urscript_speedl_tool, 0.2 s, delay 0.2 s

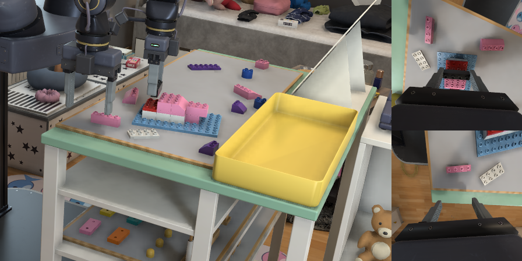R -164 469 1263, 0 100 0, 97 0 -23, 74. L -38 459 1407, 0 100 0, 11 0 99, 63. Base. Camera 545, 4 37 93, 99 -12 0

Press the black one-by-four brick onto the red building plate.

speedl(in_tool([0.000, 0.000, 0.000, 0.00, 0.00, 0.00]), a=5) # right
rq_move(84) # right
speedl(in_tool([-0.002, -0.002, 0.077, 0.00, 0.00, 0.00]), a=5) # left
rq_move(132) # left
set_base([0.000, 0.000, 0.00])
